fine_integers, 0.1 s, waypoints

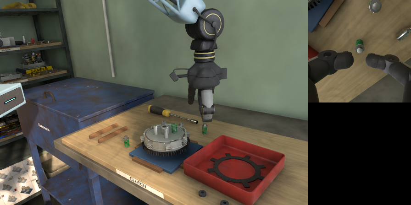R 823 106 76, 0 0 -100, -1 100 0, 17, tips 0 -21 157, 30 125 157, 0 19 160, -30 125 157. Camera 723 -590 371, -7 94 -32, 100 5 -7
82279,10606,7607,167,-31415,56,1735,0,-2126,15749,3034,12467,15682,0,1939,15978,-3034,12453,15682

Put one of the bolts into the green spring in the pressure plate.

82448,10690,5776,-237,-31413,57,1711,0,-2123,15761,3034,12476,15672,0,1953,15970,-3034,12478,15656
